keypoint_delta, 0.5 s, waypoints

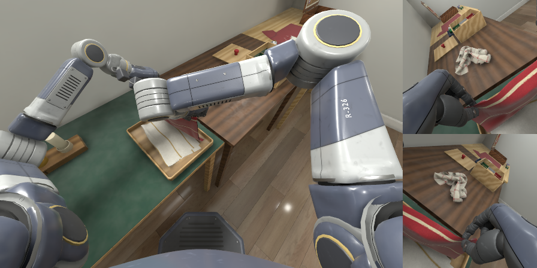R -36 387 342, -2 99 15, 59 -11 80, 0, tips 17 40 123, 21 53 124, 7 45 63, -10 43 56, -22 42 51. L -176 401 470, 14 99 0, -74 10 -67, 0, tips 15 -37 125, 17 -51 126, 7 -45 62, -10 -43 56, -22 -42 50. Base. Head 0 55. Camera 556, 0 82 57, 100 0 0

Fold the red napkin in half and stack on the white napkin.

R486535486498500498498500498t501513495i499486494m500500501r500500500l501499501 L490530490500500500500500500t502476490i504522490m500500501r500500501l500500500 B500500500
